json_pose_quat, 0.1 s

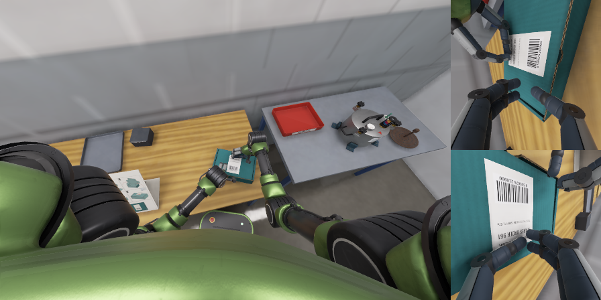R 500 -1 98, -5 67 -74, -5 74 67, 0, tips 0 -7 141, 12 9 144, -12 8 143. L 401 58 120, 72 -7 -69, -69 6 -73, 16, tips 0 17 145, 12 -17 146, -12 -16 146. Base. Camera 96 9 952, 46 6 -89, 12 -99 0
{"right": {"position": [0.500, -0.001, 0.098], "rotation": [0.016, 0.033, -0.933, -0.358], "gripper": 0.000, "thumb": [0.000, -0.007, 0.141], "index": [0.012, 0.009, 0.144], "middle": [-0.012, 0.008, 0.143]}, "left": {"position": [0.401, 0.058, 0.120], "rotation": [0.266, -0.620, 0.678, -0.293], "gripper": 0.016, "thumb": [0.000, 0.017, 0.145], "index": [0.012, -0.017, 0.146], "middle": [-0.012, -0.016, 0.146]}, "base": [0.000, 0.000, 0.000]}

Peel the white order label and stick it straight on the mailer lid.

{"right": {"position": [0.500, -0.002, 0.100], "rotation": [0.015, 0.033, -0.932, -0.360], "thumb": [0.000, 0.004, 0.135], "index": [0.012, -0.001, 0.140], "middle": [-0.012, -0.002, 0.139]}, "left": {"position": [0.413, 0.098, 0.109], "rotation": [0.211, -0.641, 0.700, -0.234], "gripper": 0.010, "thumb": [0.000, 0.011, 0.143], "index": [0.012, -0.012, 0.145], "middle": [-0.012, -0.010, 0.145]}}
